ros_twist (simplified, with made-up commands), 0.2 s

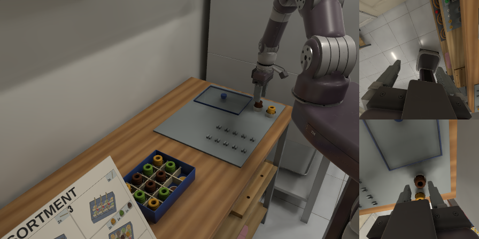R -87 -582 79, 1 0 -100, -88 -48 -1, 46. L 424 230 268, 0 0 -100, 0 -100 0, 94. Base. Camera 682 311 727, -34 -75 -56, -91 40 0

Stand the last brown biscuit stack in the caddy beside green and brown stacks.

right_twist: {linear: {x: -0.005, y: -0.001, z: -0.001}, angular: {x: -0.02, y: 0.00, z: 0.00}}
right_gripper: {position: 0.046}
left_twist: {linear: {x: 0.000, y: 0.000, z: 0.000}, angular: {x: 0.00, y: 0.00, z: 0.00}}
left_gripper: {position: 0.094}
cmd_vel: {linear: {x: 0.000, y: 0.000}, angular: {z: 0.00}}
